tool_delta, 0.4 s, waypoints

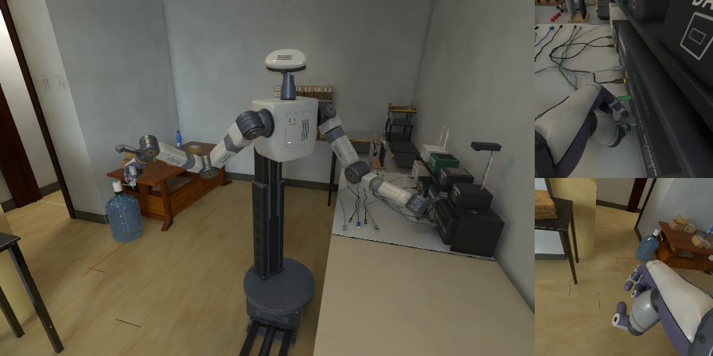R -606 478 1069, -24 94 -23, -69 0 73, 11, tips 17 28 106, 17 66 108, 7 43 74, -10 40 66, -21 39 59. L 765 678 1058, 61 79 -10, -16 0 -99, 2, tips 10 -35 122, 16 -59 125, 7 -45 63, -10 -43 56, -22 -42 51. Base. Camera 719, 0 39 92, 100 1 0

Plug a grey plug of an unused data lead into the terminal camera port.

R500498498499500500501t500500500i500500500m500500499r500500500l500500500 L504502506499501500498t512466483i508537479m500500500r500500500l500500500
